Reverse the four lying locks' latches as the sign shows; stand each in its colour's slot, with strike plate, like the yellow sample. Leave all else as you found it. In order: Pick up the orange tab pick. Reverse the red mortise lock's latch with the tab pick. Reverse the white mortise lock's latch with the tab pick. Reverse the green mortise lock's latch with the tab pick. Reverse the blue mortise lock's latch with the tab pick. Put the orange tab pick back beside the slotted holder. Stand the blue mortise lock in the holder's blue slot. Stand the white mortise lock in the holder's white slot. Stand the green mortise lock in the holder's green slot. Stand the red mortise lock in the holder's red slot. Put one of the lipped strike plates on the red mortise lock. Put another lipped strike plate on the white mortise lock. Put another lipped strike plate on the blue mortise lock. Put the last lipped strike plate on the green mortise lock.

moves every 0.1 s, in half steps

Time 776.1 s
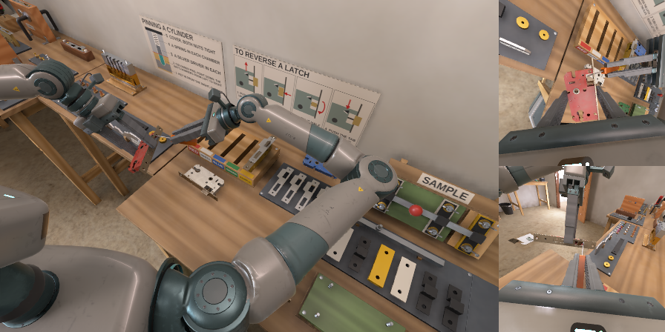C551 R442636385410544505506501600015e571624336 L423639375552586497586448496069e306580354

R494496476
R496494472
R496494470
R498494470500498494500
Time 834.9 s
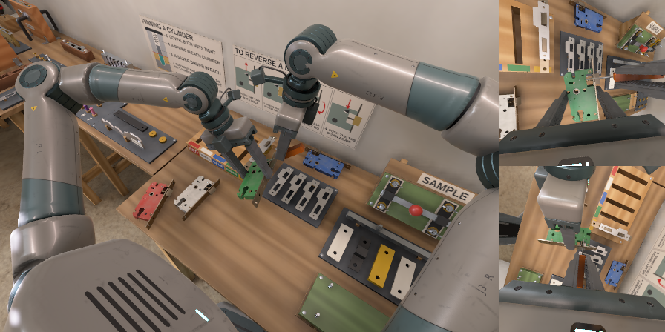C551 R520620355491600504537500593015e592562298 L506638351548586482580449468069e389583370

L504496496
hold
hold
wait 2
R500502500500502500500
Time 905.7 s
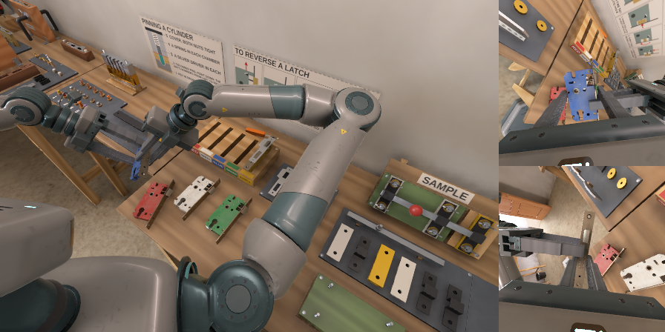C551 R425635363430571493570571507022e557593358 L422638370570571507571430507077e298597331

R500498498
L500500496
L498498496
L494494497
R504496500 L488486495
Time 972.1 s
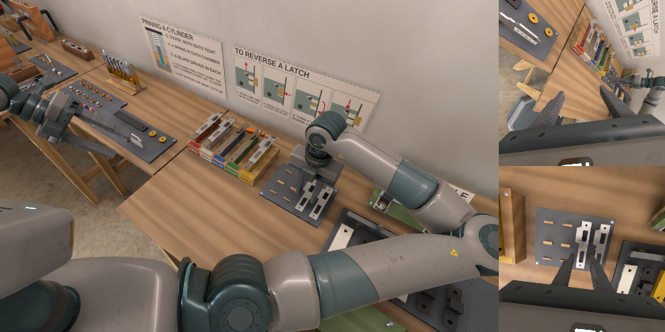C551 R542664351500600500582500443037e602613292 L412627368570571507571430507088e292596323

R500542498
R500532498
R500522498
hold
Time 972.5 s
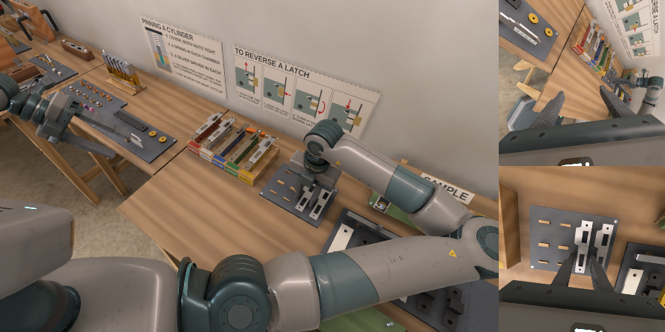C551 R543671351500600500582500443037e602614292 L412627368570571507571430507088e292596323

hold
hold
R498498496500500498483
hold
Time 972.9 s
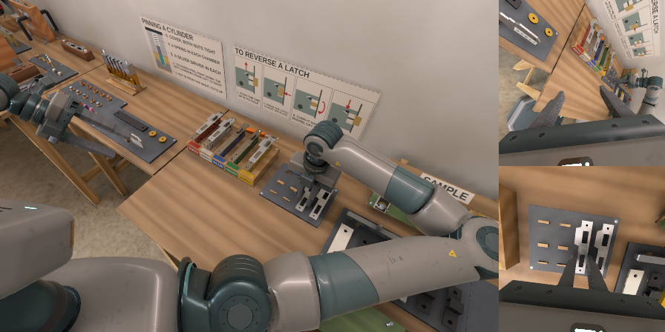C551 R543671351500600500582500443023e602614291 L412627368570571507571430507088e292596323

R498498498
hold
R500498498500500500496
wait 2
R500490498
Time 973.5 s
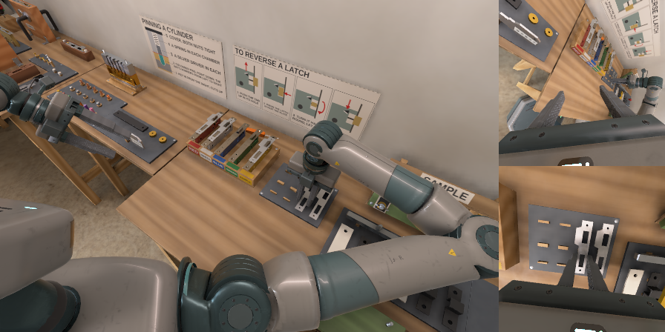C551 R543671351501600500582499443023e602614292 L412627368570571507571430507088e292596323

R496478500
R487458509
R474444520
R449434542
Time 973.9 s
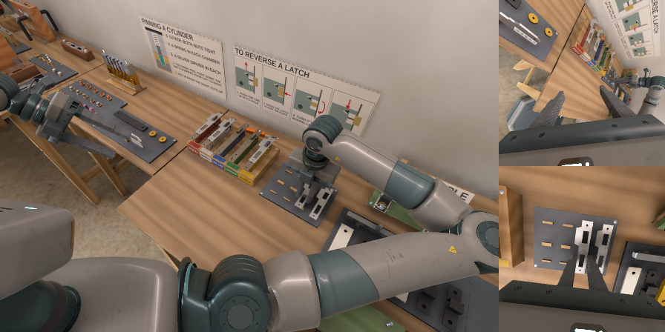C551 R541667352501600500582499443023e601612294 L412627368570571507571430507088e292596323

R427432562e464402597
R404436582e448386619
R393440593e430384628
R386444598e416390629
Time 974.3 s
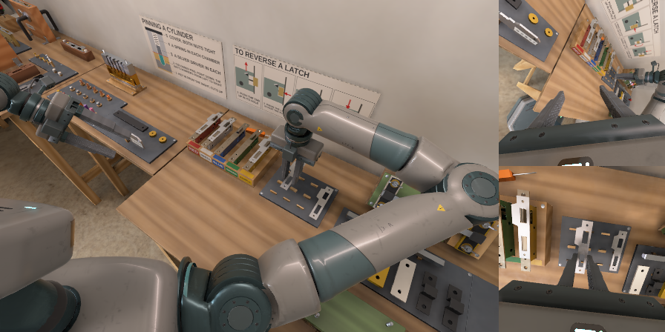C551 R529657364501600499582499443023e594595312 L412627369570571507571430507088e292596323

R382446600502500502500e408402624
R380450602e400414621
R380458602e393426615
R382472602e389442611
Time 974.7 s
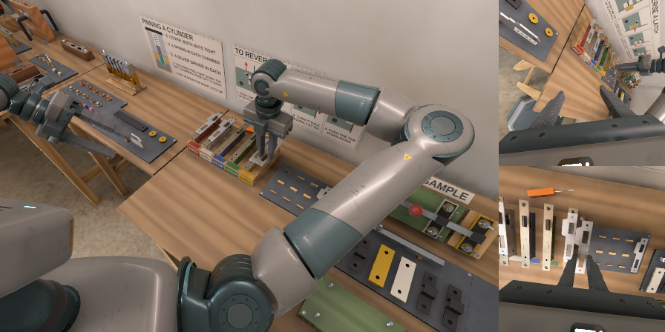C551 R510649380501600499582499443023e579580331 L412627368570571507571430507088e292595323

R386484600e388458604
R401502586500500502500e403478588
R421514569
R449522544
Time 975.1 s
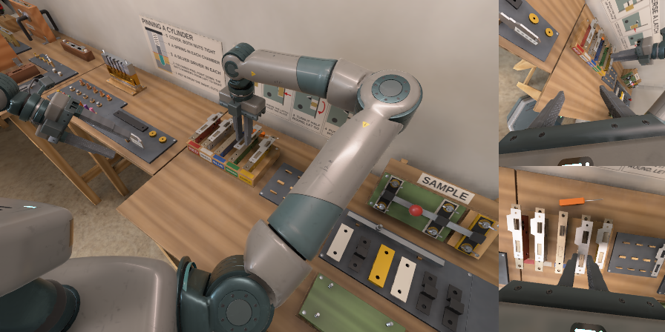C551 R494648395501600498582499443023e562575346 L412627369570571507571430507088e292596323

R474520524
R491514509
hold
hold
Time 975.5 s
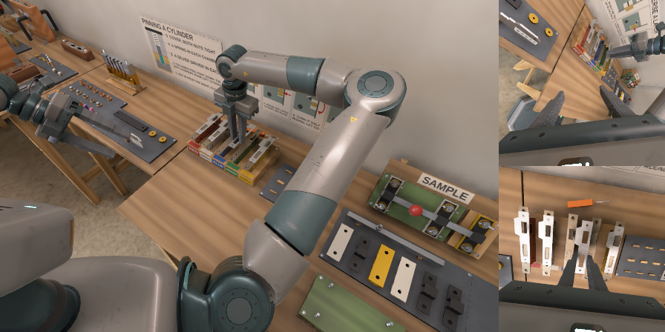C551 R490651398500600499582499443023e559576349 L412627368570571507571430507088e292596323

R500500498
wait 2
R490498503502500500500
R481500510
R468502521
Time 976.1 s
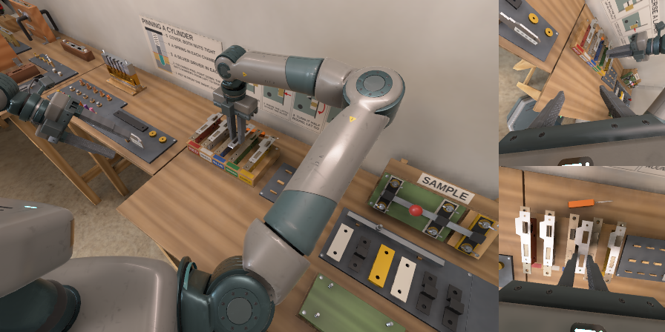C551 R490651398500600499582500443023e558576350 L412627368570571507571430507088e292596323

R462504525
R466506521
R477506514502500502500
R488508505
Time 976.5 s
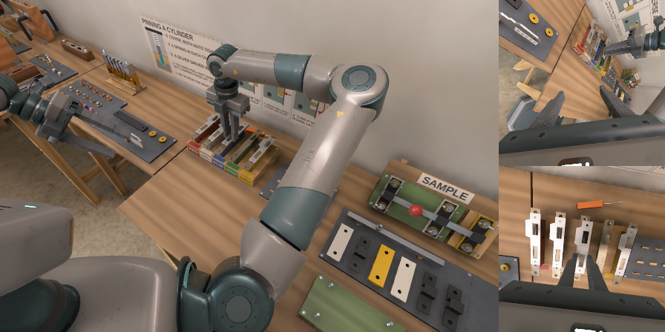C551 R484652402500600500582500443023e553576354 L412627369570571507571430507088e292596323

R496510502
R498512500
R498512500
R498512500
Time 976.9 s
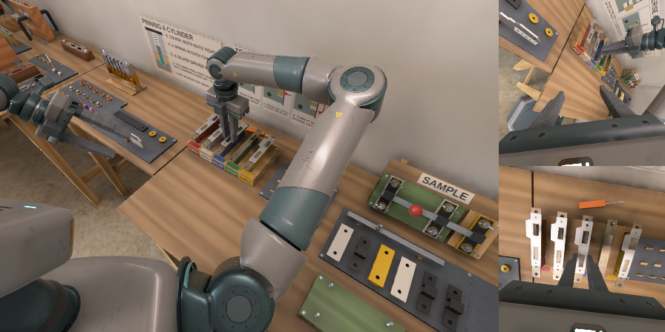C551 R483654403499600500582501443023e553577354 L412627368570571507571430507088e292596323

R500510498
hold
hold
hold
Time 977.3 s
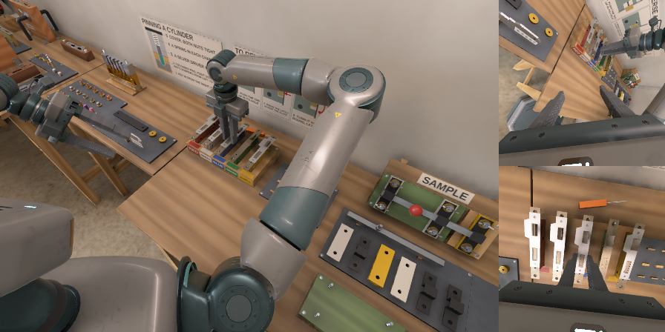C551 R483656403499600501582501443023e553577355 L412627368570571507571430507088e292596323

R500500498500500500514
hold
hold
hold
R500496498
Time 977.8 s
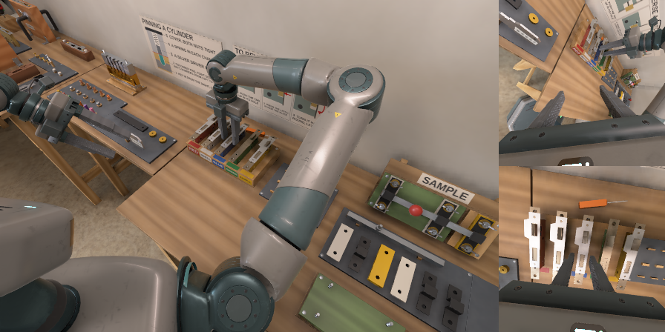C551 R483656403499600500582501443037e553577355 L412627368570571507571430507088e292596323

R502488498
R502480496
R511466489
R524456476
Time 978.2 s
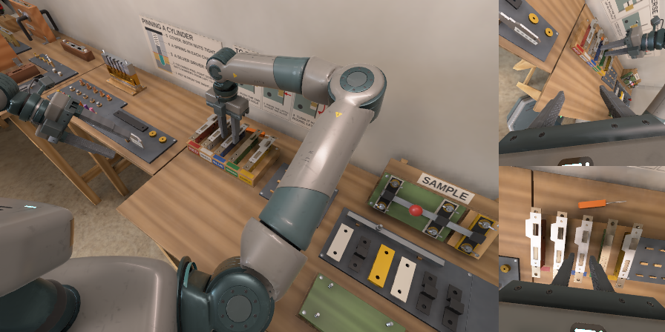C551 R484654403499600500582501443037e553577354 L412627368570571507571430507088e292596323

R551456456e545484458
R575464434
R599476416
R612488402
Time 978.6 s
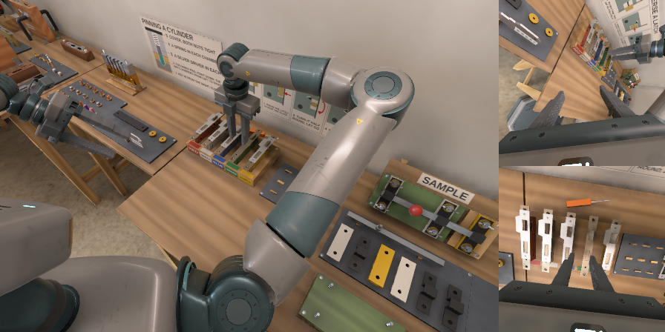C551 R493648394499600501582501443037e564575345 L412627368570571507571430507088e292596323

R620498396
R624504392
R624514392498500498500e603558385
R624522392
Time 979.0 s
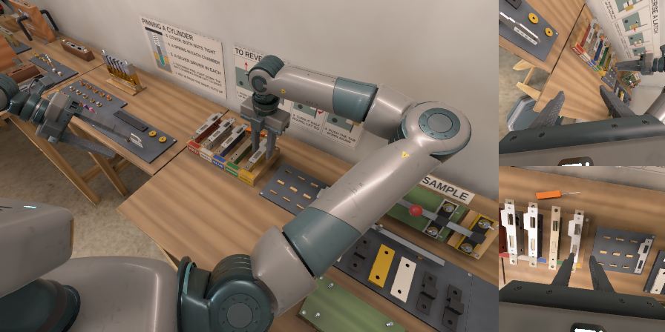C551 R512648378499600501582502443037e582582327 L412627368570571507571430507088e292596323

R622530392
R622536392
R622540394
R620542394
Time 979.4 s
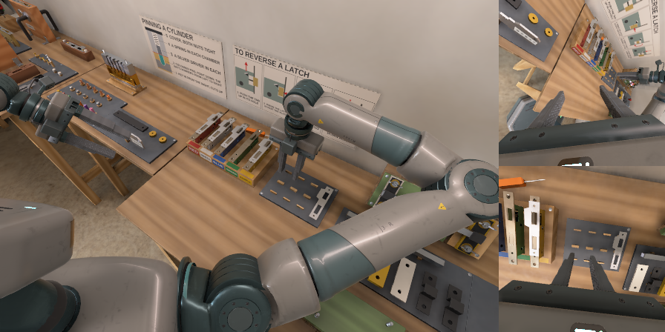C551 R532653361499600501582501443037e596598306 L412627368570571507571430507088e292596323

R610540403
R599536412
R577526431
R554518451
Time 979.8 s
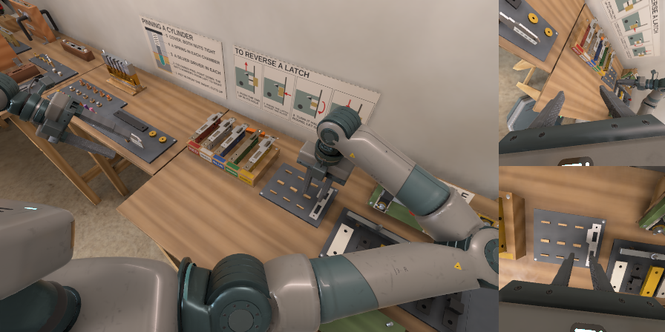C551 R548659347499600501582501443037e603617287 L412627368570571507571430507088e292596323

R530508471
R513504485
hold
hold
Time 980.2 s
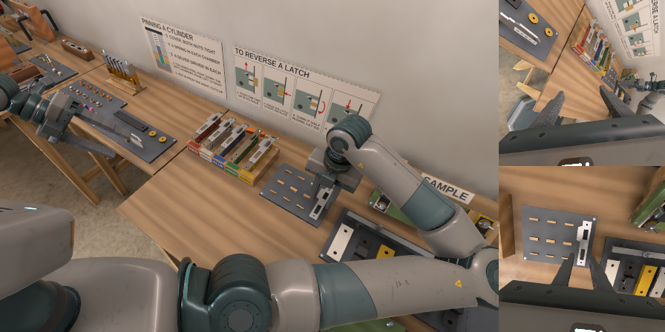C551 R552661344499600500582501443037e603622282 L412627368570571507571430507088e292596323

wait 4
R498496500
hold
hold
R498498498
hold
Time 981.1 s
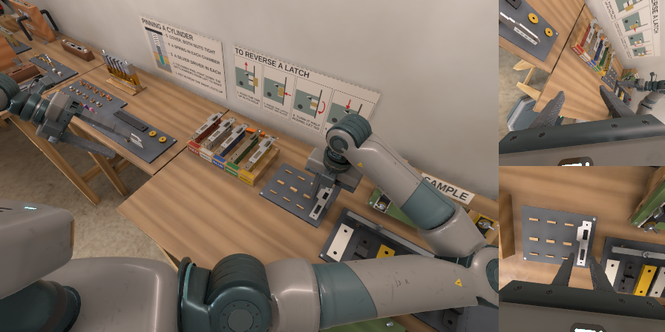C551 R552661344500600500582500443037e603621283 L412627368570571507571430507088e292596323

hold
R500506498
R500514498
R502530498
R502540498500498498500
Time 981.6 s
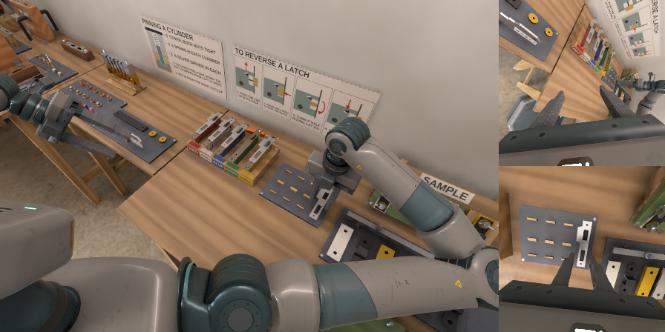C551 R552664344500600500582500443037e603622282 L412627368570571507571430507088e292596323

R502546498
R500542498
R500532498502500500500
R500520498
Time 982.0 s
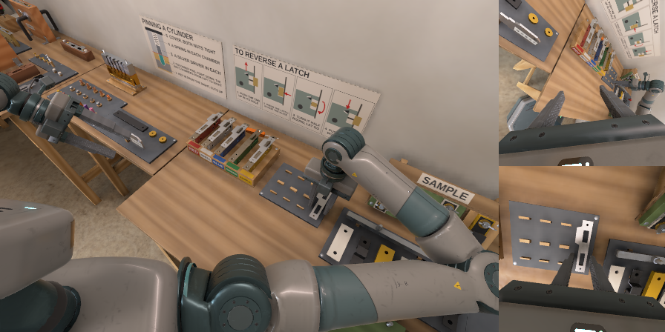C551 R552670344500600500582500443037e603624280 L412627368570571507571430507088e292596323

R500510498
R500504498
hold
R498498498500500500483
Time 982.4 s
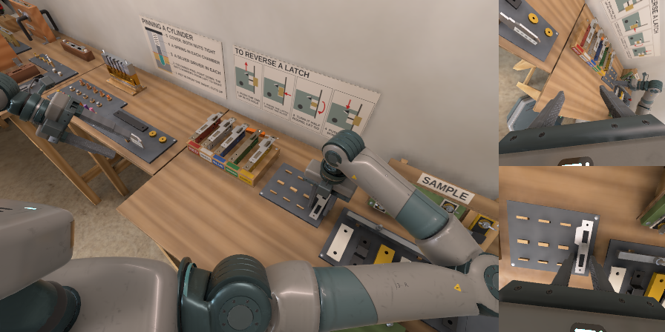C551 R552671344500600500582500443037e603624279 L412627368570571507571430507088e292596323

R498498498
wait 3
R500498498500500500496
hold
hold
R498490498
R496478500
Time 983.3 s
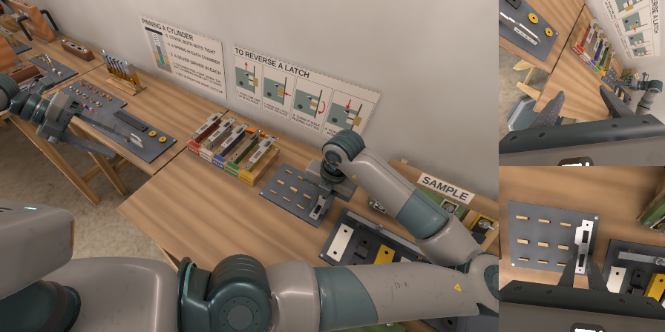C551 R552671344500600500582500443023e603624279 L412627368570571507571430507088e292596323

R489460507
R475446518
R451438540
R429440560
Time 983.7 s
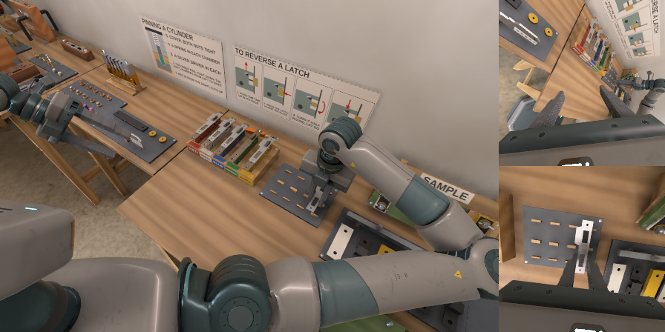C551 R548663348500600500582500443023e603619285 L412627368570571507571430507088e292596323

R408446578
R395452589e457382634
R387456596
R384458598
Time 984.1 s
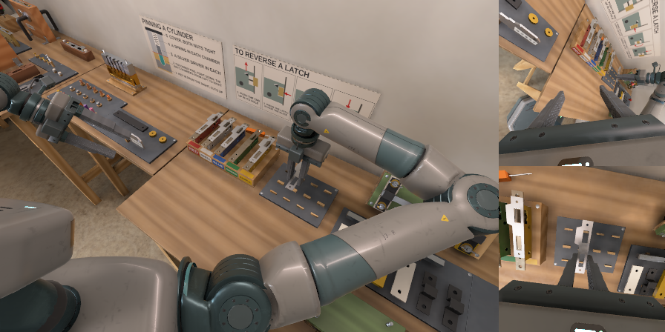C551 R534657360501600500582499443023e597601306 L412627369570571507571430507088e292596323

R382458600
R382460600e410410628
R384462600e406420620
R391470593e405434608
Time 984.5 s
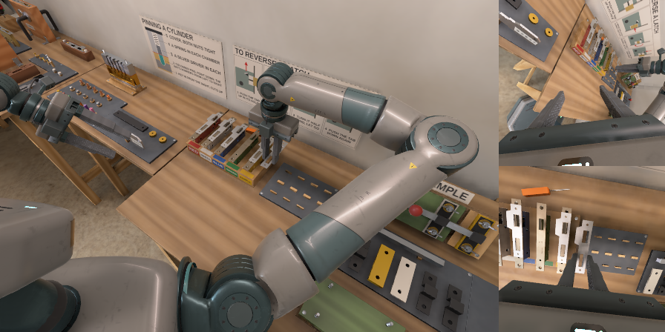C551 R516650376501600499582499443023e584586326 L412627369570571507571430507088e292596323

R406484580e417452589
R427498562
R453510540
R474514522500500502500
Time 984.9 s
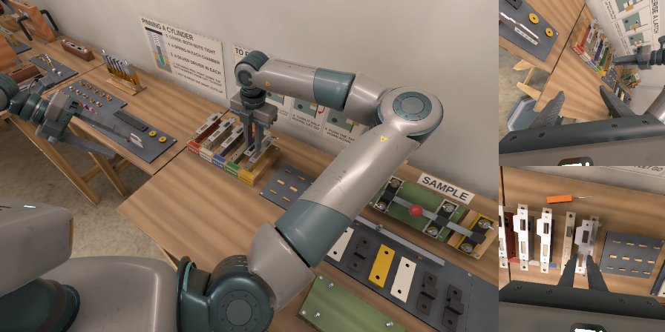C551 R503650388501600500582499443023e572580339 L412627369570571507571430507088e292596323

R489510509
hold
hold
hold
R492500505502500500500
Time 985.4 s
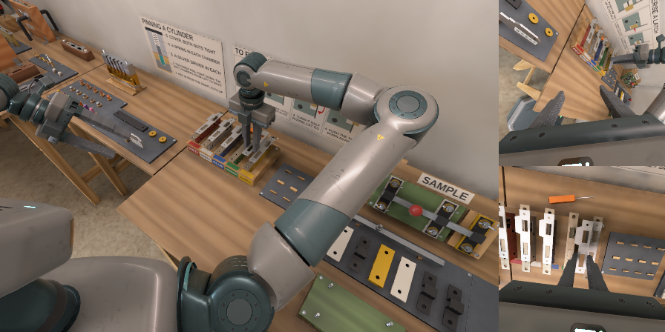C551 R502651389500600500582500443023e571580340 L412627368570571507571430507088e292596323

R483502511
R470504523
R462506529
R466506525
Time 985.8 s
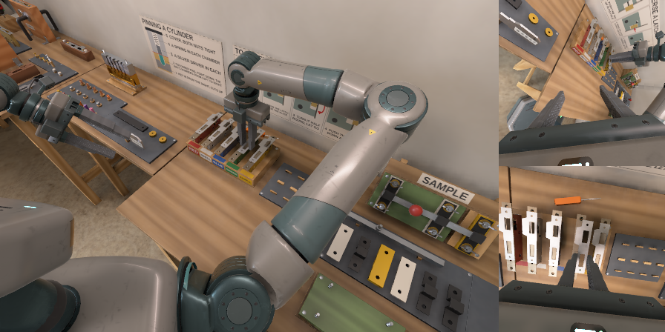C551 R497652393500600500582500443023e568580343 L412627368570571507571430507088e292596323

R477508516502500500500
R489510507
R496512500
R498512500
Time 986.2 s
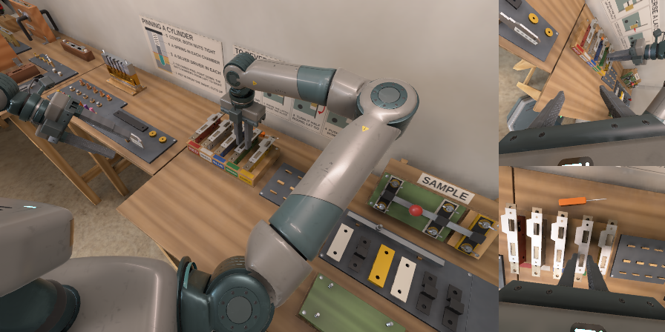C551 R495654394500600501582500443023e565580346 L412627368570571507571430507088e292596323

R498512500
R498512500
R500510498
hold
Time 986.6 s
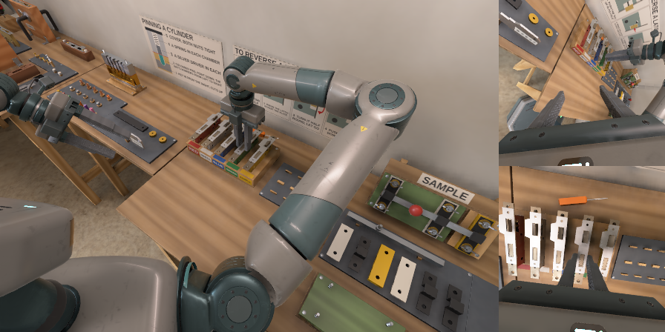C551 R495656395500600501582500443023e565581347 L412627368570571507571430507088e292596323

hold
R500500498
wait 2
R500500498500500500514
hold
